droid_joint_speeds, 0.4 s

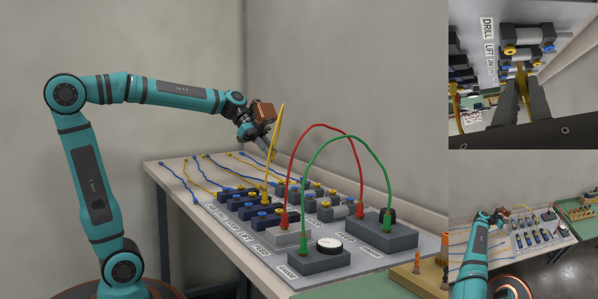R joints -21 -17 118 -51 64 85, 575 34 145, 55 -53 -65, 71 70 3, 15. Camera 444 -1340 453, -2 98 -21, 100 1 -2

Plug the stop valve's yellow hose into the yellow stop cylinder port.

[0.40, 0.05, 0.03, -0.20, -0.37, -0.08, 1.00]
